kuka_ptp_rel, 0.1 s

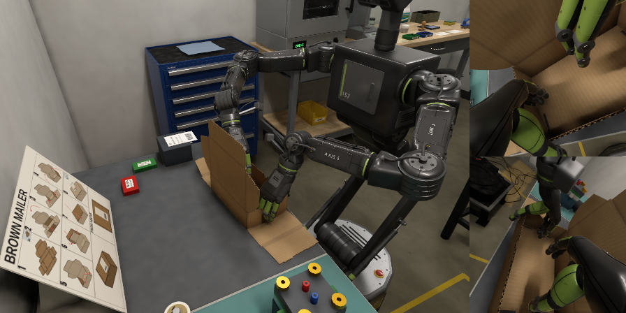R joints 86 33 -92 85 106 -51 -31, 522 -47 91, 1 1 -100, 24 97 2, 83, tips 15 -1 125, 24 97 126, 6 97 125, -10 40 66, -22 39 60. L joints 74 34 -86 102 55 -80 80, 487 94 29, -24 -9 -97, -96 -14 25, 87, tips 13 8 123, 21 -98 126, 6 -91 126, -15 -94 121, -27 -94 107. Torso joints 422. Base. Camera 912 670 687, -38 -74 -56, -88 47 -3

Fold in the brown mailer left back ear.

R: PTP_REL {A1 0.67, A2 1.00, A3 0.74, A4 0.22, A5 0.87, A6 -1.69, A7 -0.86}
R: GRIP(80.7)
R: SET_thumb({thumb_x 0.1, thumb_y 3.0, thumb_z -0.2})
R: SET_index({index_x 0.1, index_y -1.7, index_z 0.2})
R: SET_middle({middle_x -0.1, middle_y -1.2, middle_z 0.2})
L: GRIP(87.7)
